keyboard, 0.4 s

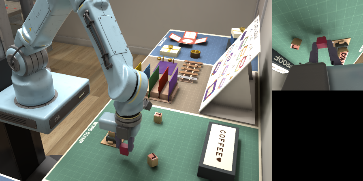R -20 514 557, 0 100 0, -94 0 35, 23. Camera 563, 0 52 86, 100 0 0

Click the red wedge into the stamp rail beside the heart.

> d6 r28 w80 x23
